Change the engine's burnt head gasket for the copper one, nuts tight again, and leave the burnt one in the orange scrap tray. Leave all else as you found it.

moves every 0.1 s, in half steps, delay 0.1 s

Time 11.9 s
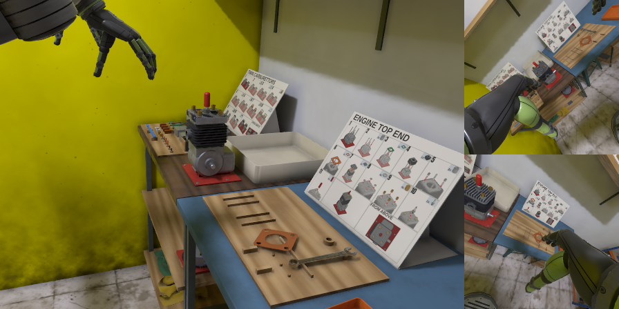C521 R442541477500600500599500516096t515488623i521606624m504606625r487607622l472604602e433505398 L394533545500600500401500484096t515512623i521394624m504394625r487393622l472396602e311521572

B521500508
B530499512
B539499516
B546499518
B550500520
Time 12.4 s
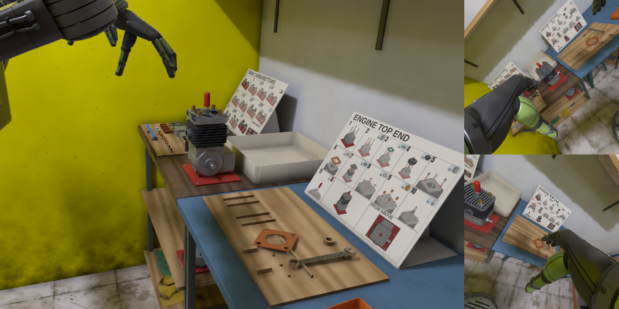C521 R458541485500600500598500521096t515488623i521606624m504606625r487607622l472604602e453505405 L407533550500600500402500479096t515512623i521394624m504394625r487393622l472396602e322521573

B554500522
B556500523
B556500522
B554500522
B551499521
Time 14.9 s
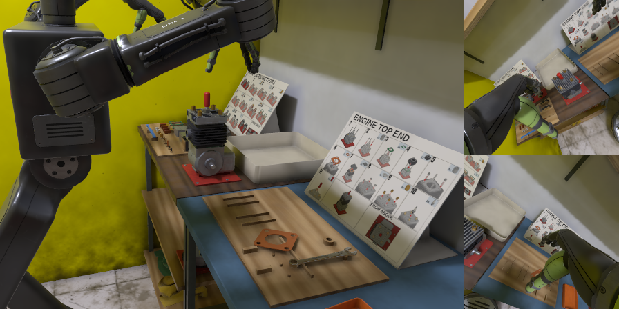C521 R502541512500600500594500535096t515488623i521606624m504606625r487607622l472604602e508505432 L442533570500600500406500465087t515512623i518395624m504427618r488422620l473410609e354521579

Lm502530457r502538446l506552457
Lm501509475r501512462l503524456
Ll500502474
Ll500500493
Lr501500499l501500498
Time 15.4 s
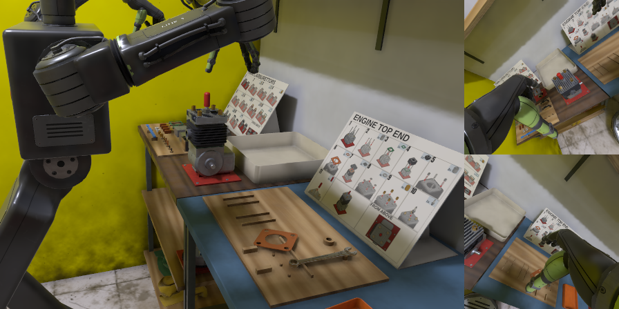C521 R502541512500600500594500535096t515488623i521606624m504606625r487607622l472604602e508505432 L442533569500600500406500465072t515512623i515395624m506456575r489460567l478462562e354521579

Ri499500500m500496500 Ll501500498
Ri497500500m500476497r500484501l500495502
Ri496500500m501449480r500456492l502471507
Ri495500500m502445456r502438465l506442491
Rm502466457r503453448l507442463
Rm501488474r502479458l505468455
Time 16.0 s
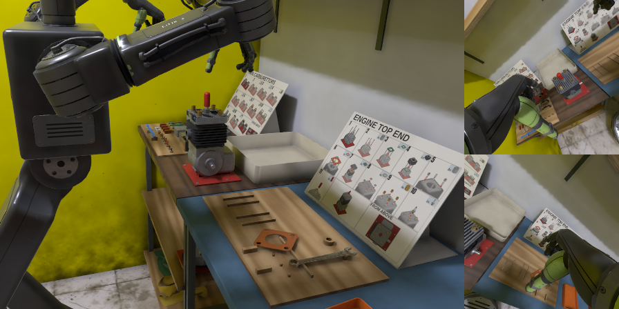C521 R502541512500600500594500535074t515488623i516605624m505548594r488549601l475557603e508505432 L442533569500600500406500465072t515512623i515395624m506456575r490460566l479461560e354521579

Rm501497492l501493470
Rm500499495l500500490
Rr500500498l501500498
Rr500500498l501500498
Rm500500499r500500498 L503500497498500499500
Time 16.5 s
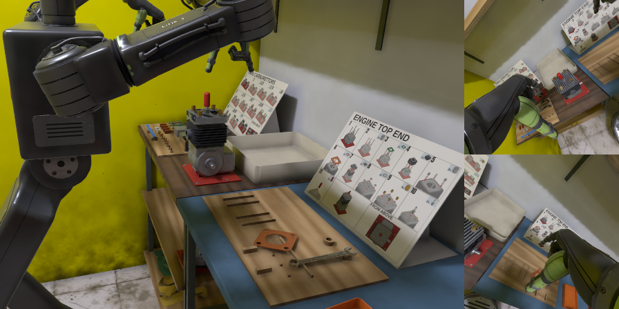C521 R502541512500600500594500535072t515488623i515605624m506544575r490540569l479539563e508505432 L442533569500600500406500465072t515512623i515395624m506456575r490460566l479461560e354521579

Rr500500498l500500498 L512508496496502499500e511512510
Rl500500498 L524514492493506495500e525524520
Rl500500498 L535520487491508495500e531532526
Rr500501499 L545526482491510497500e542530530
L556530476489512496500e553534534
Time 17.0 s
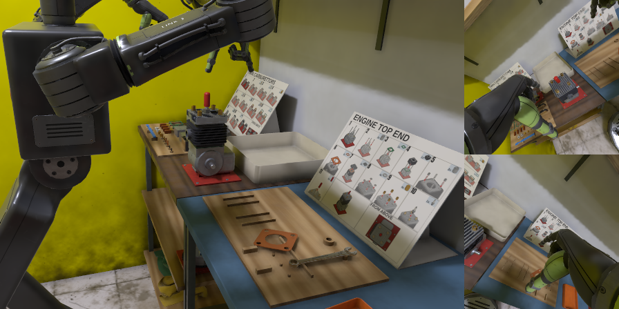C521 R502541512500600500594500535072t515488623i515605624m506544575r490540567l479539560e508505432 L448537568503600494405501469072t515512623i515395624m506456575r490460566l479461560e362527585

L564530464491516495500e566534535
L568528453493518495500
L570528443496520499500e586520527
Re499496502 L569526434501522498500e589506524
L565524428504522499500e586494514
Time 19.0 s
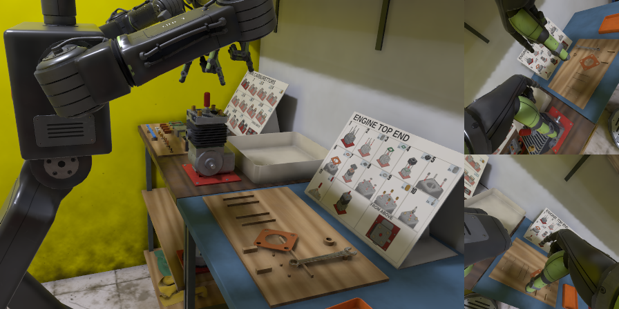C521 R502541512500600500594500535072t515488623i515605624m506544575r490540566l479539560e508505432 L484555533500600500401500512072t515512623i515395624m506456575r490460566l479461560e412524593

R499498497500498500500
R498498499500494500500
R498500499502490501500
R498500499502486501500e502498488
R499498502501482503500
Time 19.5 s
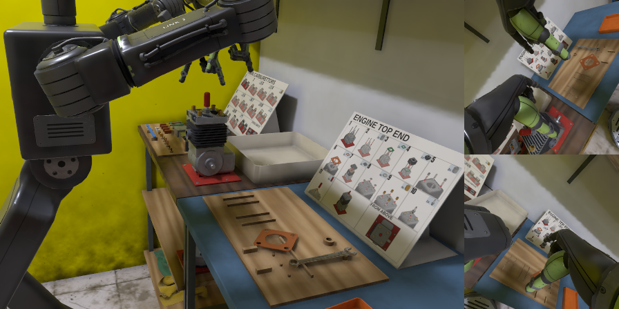C521 R502542512500600500591500542072t515488623i515605624m506544575r490540566l479539560e508505431 L484555533500600500401500512072t515512623i515395624m506456575r490460566l479461560e412524593

R499498504503480503500e502496482
R497498503506476502500
R497494503506472500500e503496474
R497494503507468498500e502492471
R497492503507466498500e503494469
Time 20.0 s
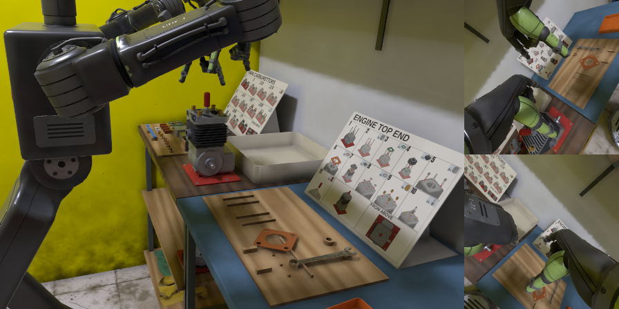C521 R502541514498600504578499563072t515488623i515605624m506544575r490540566l479539560e509504424 L484555533500600500401500512072t515512623i515395624m506456575r490460566l479461560e412524593

R497492503510464497500e503498467
R495488502512462496500e503498463
R493484502515460495500e503500463
R493480502518458492500e502500458
R489478502521460495500e501502456
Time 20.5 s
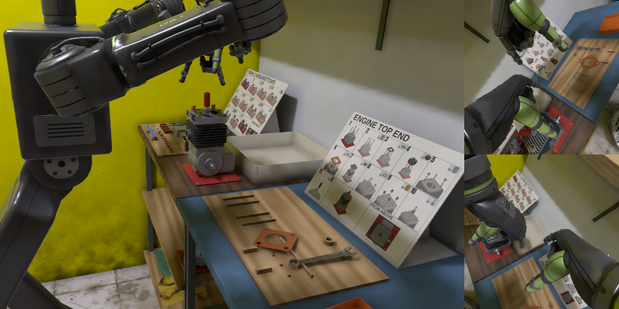C521 R500538516500599515549487586072t515488623i515605624m506544575r490540566l479539560e510503414 L484555533500600500401500512072t515512623i515395624m506456575r490460566l479461560e412524593

R480476501525464503500e501504456
R468474501532470518500e502512458
R450470503535482545500e504516461
R438464505532498576500e507524470
R438454507526508597500e509530480
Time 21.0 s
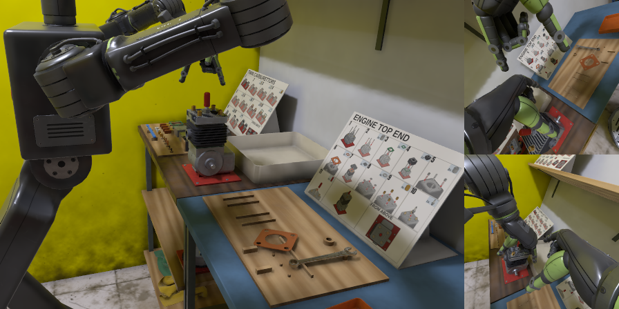C521 R488530519465585540538474589072t515488623i515605624m506544575r490540566l479539560e511506403 L484555533500600500401500512072t515512623i515395624m506456575r490460566l479461560e412524593

R450446507520514609500e512536485
R468436505514518618500e511536487
R490430505513518622500e510538489
R515428501510520623500e509536488
R540432500507522626500e507536486
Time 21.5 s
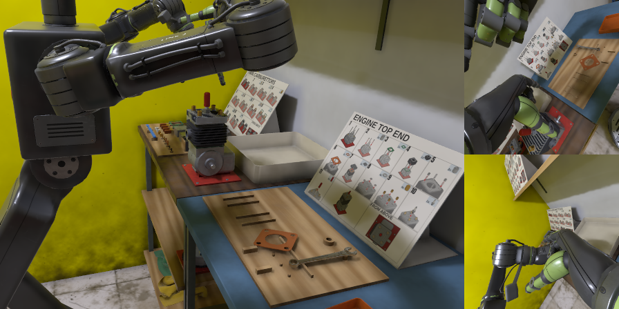C521 R481510522419505559558522579072t515488623i515605624m506544575r490540566l479539560e513515399 L484555533500600500401500512072t515512623i515395624m506456575r490460566l479461560e412524593

R563442497506520628500e507536488
R583458494506522630500e507540488
R602476490503524631500
R612500485503522631500
R620528480504524629500e503540486
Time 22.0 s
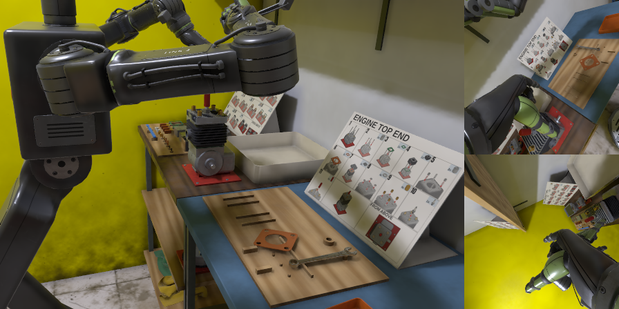C521 R508498521482431570511569571072t515488623i515605624m506544575r490540566l479539560e514523395 L484555533500600500401500512072t515512623i515395624m506456575r490460566l479461560e412524593

R618554475505528627500
R612574467504530623500
R605588457503532614500
R595596445501534603500e494522476
R584598433497538590500e492524469
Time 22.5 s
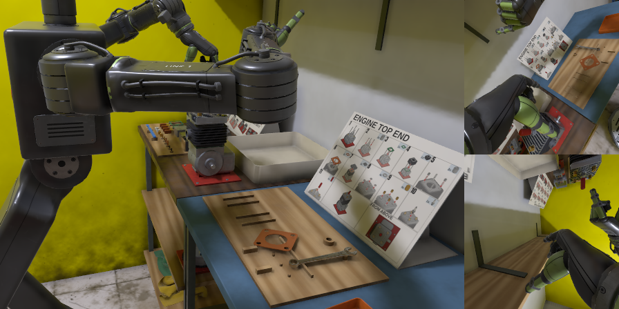C521 R543520511571462559461549578072t515488623i515605624m506544575r490540566l479539560e513532389 L484555533500600500401500512072t515512623i515395624m506456575r490460566l479461560e412524593

R573598422494538581500e489518466
R561594414492536574500e486516467
R548598409490536569500e486516463
R533592404487536564500e484508462
R518590398486534563500e482508462
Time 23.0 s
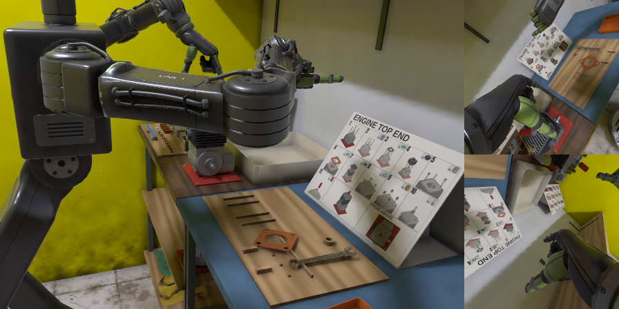C521 R560550487592526529464529588072t515488623i515605624m506544575r490540566l479539560e510536379 L484555533500600500401500512072t515512623i515395624m506456575r490460566l479461560e412524593

R504582397486530561500e480508461
R490572400486526557500e478508460
R479562405486522555500e479506465
R468554412489520553500
R461546420490516552500
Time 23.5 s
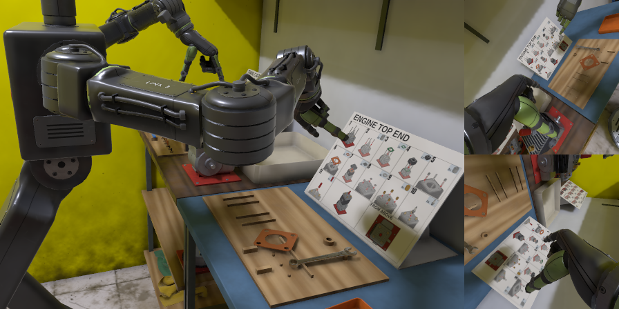C521 R556572459568573503471523593072t515488623i515605624m506544575r490540566l479539560e503538368 L484555533500600500401500512072t515512623i515395624m506456575r490460566l479461560e412524593

R456536429491512548500
R453526436494510545500
R452518444496508541500
R452510451497506537500
R456506458498504533500
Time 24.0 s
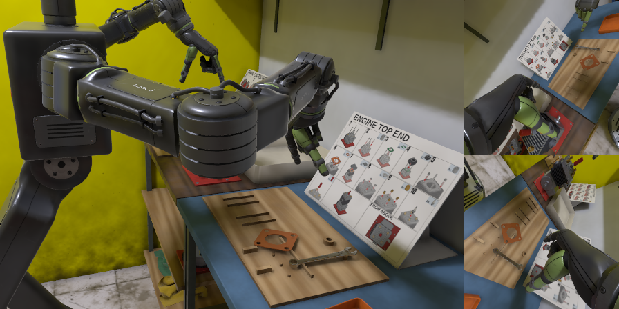C521 R543580441533594494471516594072t515488623i515605624m506544575r490540566l479539560e497539360 L484555532500600500401500512072t515512623i515395624m506456575r490460566l479461560e412524593

R460502464497504531500
R463498467499502527500
R467496475501500522500
R471494479502500518500
R478494484501502515500
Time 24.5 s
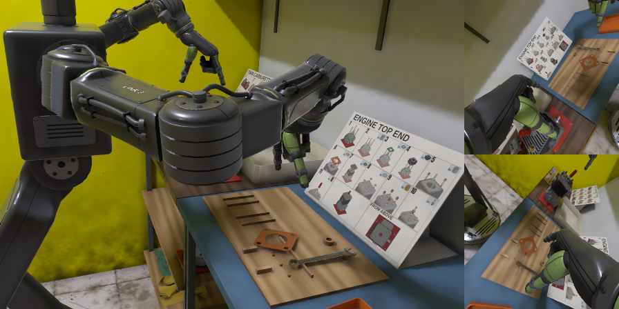C521 R532580433510599494469509595072t515488623i515605624m506544575r490540566l479539560e493539356 L484555532500600500401500512072t515512623i515395624m506456575r490460566l479461560e412524593

R483496488500502511500
R488496493500500506500
R492496497
R496496499499500502500
hold
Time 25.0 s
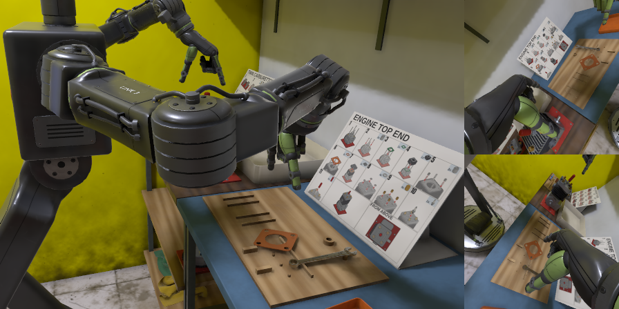C521 R530580431504600494469507595072t515488623i515605624m506544575r490540566l479539560e492539355 L484555532500600500401500512072t515512623i515395624m506456575r490460566l479461560e412524593

hold
hold
hold
R497498501
R497496501
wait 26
R499502502t500501501i500498501
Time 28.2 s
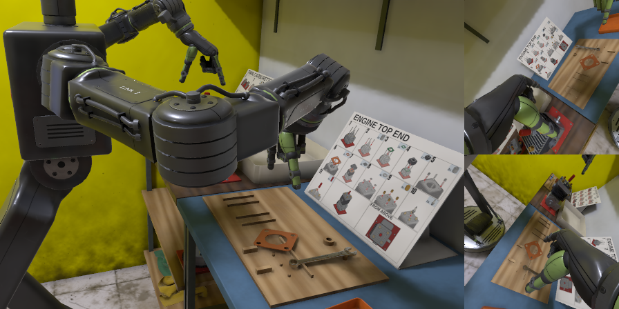C521 R530579431504600494469507595072t515488623i515605624m506544575r490540566l479539560e492539355 L484555532500600500401500512072t515512623i515395624m506456575r490460566l479461560e412524593

R511522506502500501500t500512501i500483499
R526544510
R541566515504500501500t500513501i500487495
R551578519504500499500i501487483
R554584520503500499500t500504497i501489485
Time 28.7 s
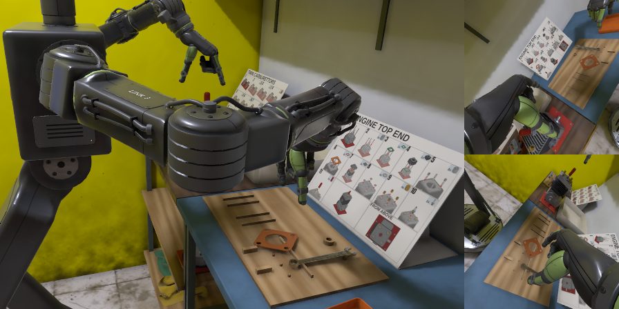C521 R539593435502600496469504595046t515503625i515583618m506544575r490540566l479539560e497544360 L484555533500600500401500512072t515512623i515395624m506456575r490460566l479461560e412524593

R554584520t500506493i501490489
R552586521499500497500t500511485i501491497e535532555
R552584521497500497500t501511484i501495500e535530562
R552582521497498497500t501510488i501495500
R550578520497498497500t501509495i500495500
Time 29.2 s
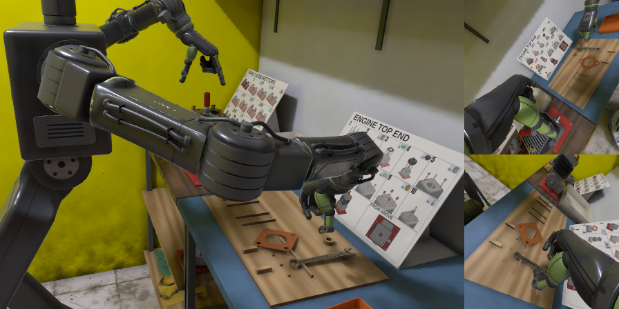C521 R555617441503600495468505595025t516517608i517570608m506544575r490540566l479539560e506554376 L484555532500600500401500512072t515512623i515395624m506456575r490460566l479461560e412524593

R541564517t501511498i500496500
R529544513t500505499i501495498m500500499r500500499l500500499
R515522505t500501500i500499500m500500499r500499500
Rt500501500m500501500r500499500
Rt501502500m500500501r500500501
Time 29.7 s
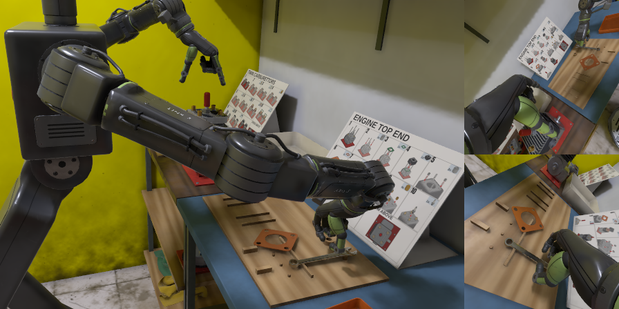C521 R562629444504600495468506595015t517525606i518566607m506544574r490540566l478539559e509560388 L484555533500600500401500512072t515512623i515395624m506456575r490460566l479461560e412524593

Rt501506498i501494498m500500499r500501499
Rt502514494i503486493m500500497r500500497l501501498
Rt500500501i500501501m500500501r500501500l500500501
Rm500500502r500500501
Ri498509504m500500502
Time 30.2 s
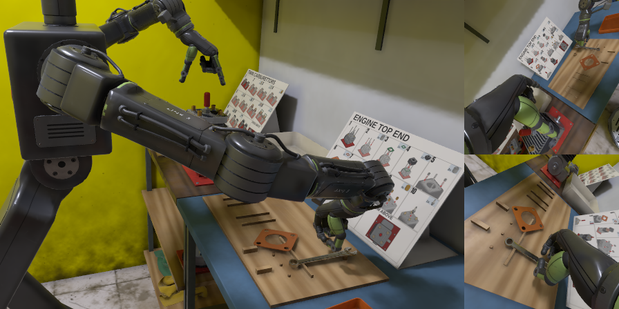C521 R562628443504600494468507595008t518531605i518563607m506543574r490540565l478539559e509560387 L484555533500600500401500512072t515512623i515395624m506456575r490460566l479461560e412524593

hold
hold
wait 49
R497516503
R497534508500502500500
R498538506
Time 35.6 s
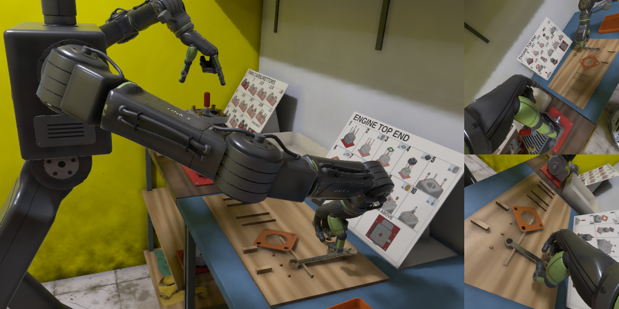C521 R562631444504600494468507595012t517528607i517566608m506544574r490540566l478539560e509562389 L484555533500600500401500512072t515512623i515395624m506456575r490460566l479461560e412524593

R499530504
R497524501
R497516501
R496508499
hold
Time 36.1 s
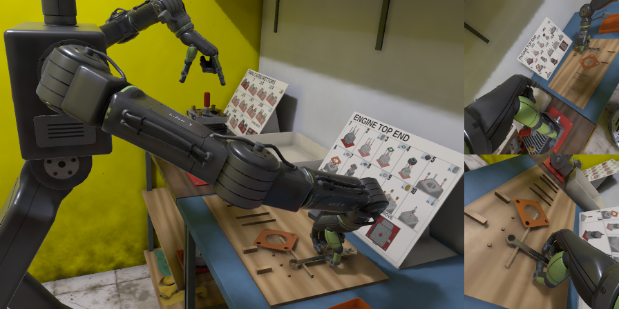C521 R562639445504600494469506595012t517528607i517566608m506544574r490540566l478539560e509565392 L484555533500600500401500512072t515512623i515395624m506456575r490460566l479461560e412524593

R498498499
hold
Rt500501500i500499500
Rt500505500i501495500
hold
Ri500495500
Rt500502500i500495500
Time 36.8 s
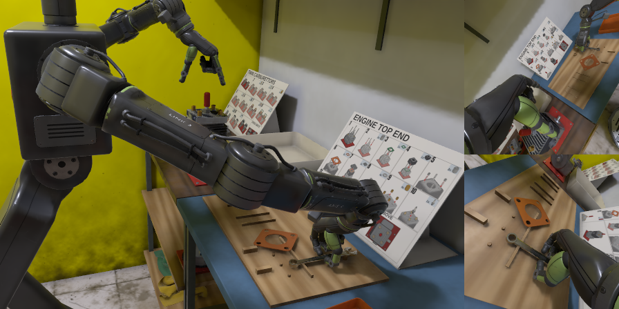C521 R562639445504600494469507595006t518532607i518562608m506544574r490540566l478539560e509565392 L484555533500600500401500512072t515512623i515395624m506456575r490460566l479461560e412524593

Ri500495500
Rt500502500i501495500
Rt500500499i500499499l501500499
Rt501503497i501497497m500500498r500500498l501501498
Rt501505496i501495496m500500497r500500497l501500497
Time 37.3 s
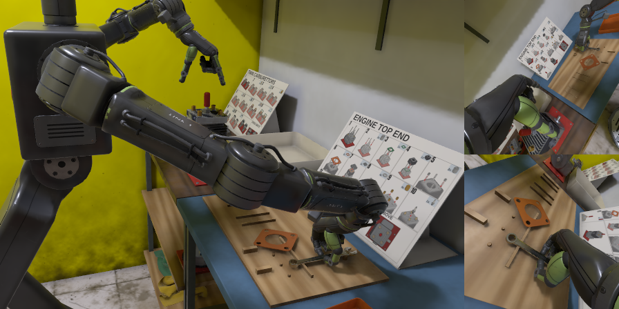C521 R562639445504600494469507595004t517532607i518558608m506543574r490540566l479539560e509565392 L484555533500600500401500512072t515512623i515395624m506456575r490460566l479461560e412524593

Rm500500497r500500497l501500497
Rt500505498i501494498m500500497r500500497l501500497
Rm500500497r500500497
Rm500500497r500500497l500500498
Ri501494497m500500497r500500497l500500498
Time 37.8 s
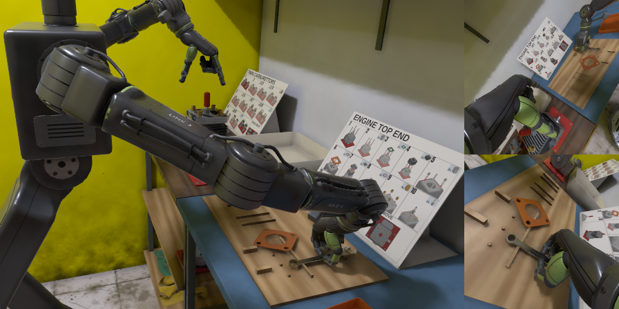C521 R562639445504600494469506595001t518534606i519557608m506544569r490540561l479539555e509565392 L484555533500600500401500512072t515512623i515395624m506456575r490460566l479461560e412524593

hold
Rm500500497r500501497l500501498
hold
Rm500500497l500501498
hold
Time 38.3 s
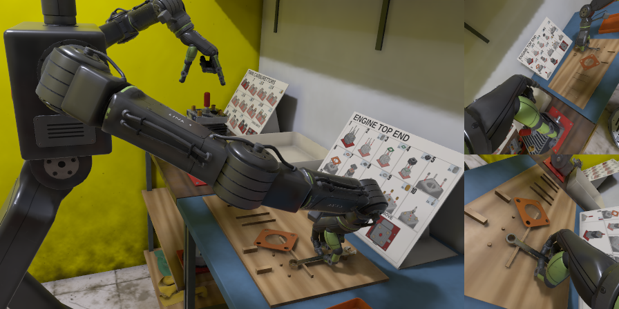C521 R562639445504600494469507595001t518534606i519557608m506544565r490541557l479540552e509565392 L484555533500600500401500512072t515512623i515395624m506456575r490460566l479461560e412524593

Rm500501498r499501499l500501499
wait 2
R498496499r500502499
R498494499
R498490499
R498486499
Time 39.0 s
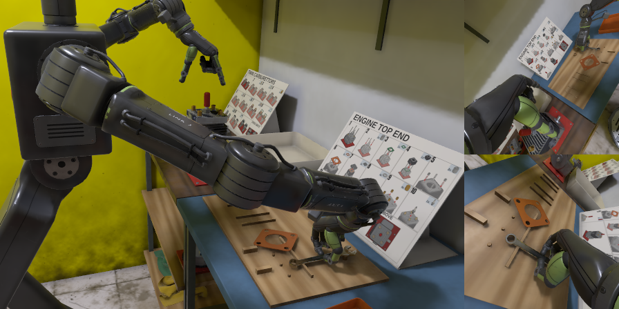C521 R562638445504600494469507595001t518534606i519556607m506545563r490543556l478541551e509565392 L484555533500600500401500512072t515512623i515395624m506456575r490460566l479461560e412524593

R498480499
R498474499
R498466499e505478491
R498462499
R498474499
